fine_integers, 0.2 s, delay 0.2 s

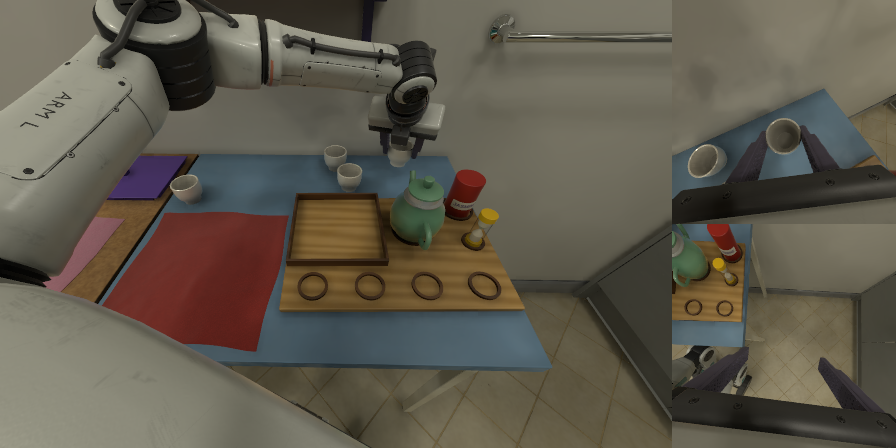R 395 -339 959, 24 7 -97, 30 -95 0, 128. L 704 112 857, 59 5 -81, 9 -100 0, 58. Base. Camera 143 32 1187, 62 27 -74, 41 -91 0
39502,-33859,95932,-30472,-4635,-3813,12800,70370,11208,85673,-29545,-1335,-9694,5781,0,0,0

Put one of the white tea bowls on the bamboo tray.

39488,-33849,95910,-30477,-4636,-3818,12800,64462,4074,90277,-30350,2958,-9847,4918,0,2,-1
